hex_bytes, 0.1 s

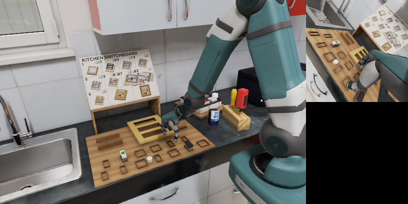R 44 504 731, -2 100 1, -63 -2 78, 35, tips 15 12 124, 15 81 125, 6 43 74. Base. Camera 652, -2 42 91, 100 6 0

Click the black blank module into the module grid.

6C88048028027FC8CCA28800800800800800800800800800800800800
